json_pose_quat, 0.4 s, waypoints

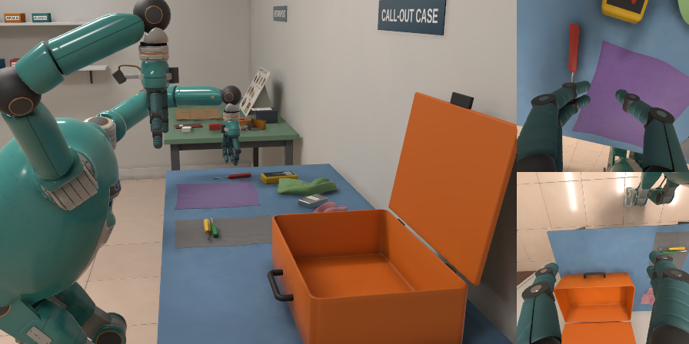R 306 -426 1180, 0 0 -100, 0 100 0, 126, tips 0 -75 146, 12 74 147, -12 74 147. L 537 432 897, 0 0 -100, 28 -96 0, 36, tips 0 27 146, 12 -26 146, -12 -26 146. Base. Camera 347 -1591 1419, 13 95 -27, 99 -14 -1
{"right": {"position": [0.306, -0.426, 1.180], "rotation": [0.000, 0.000, 1.000, 0.000], "gripper": 0.126, "thumb": [0.000, -0.075, 0.146], "index": [0.012, 0.074, 0.147], "middle": [-0.012, 0.074, 0.147]}, "left": {"position": [0.537, 0.432, 0.897], "rotation": [0.001, 0.990, 0.144, -0.002], "gripper": 0.036, "thumb": [0.000, 0.027, 0.146], "index": [0.012, -0.026, 0.146], "middle": [-0.012, -0.026, 0.146]}, "base": [0.000, 0.000, 0.000]}

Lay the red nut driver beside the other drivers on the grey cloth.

{"left": {"position": [0.559, 0.491, 0.894], "rotation": [0.002, 1.000, 0.004, 0.001], "thumb": [0.000, 0.026, 0.146]}}
